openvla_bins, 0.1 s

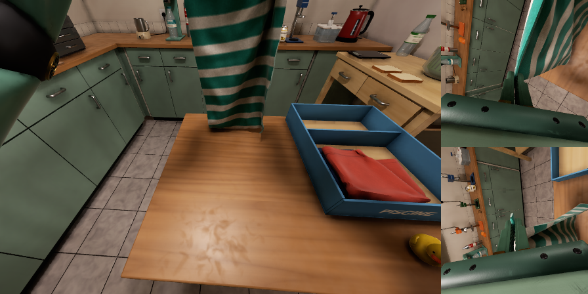R 159 -351 295, 32 -5 95, 7 100 3, 5. L -71 -357 316, 13 0 99, 2 100 0, 4. Base. Head 3 46. Camera 396, 0 -70 -72

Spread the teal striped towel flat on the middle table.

130 128 128 129 134 126 10 130 128 128 127 129 126 4 128 128 128 128 128
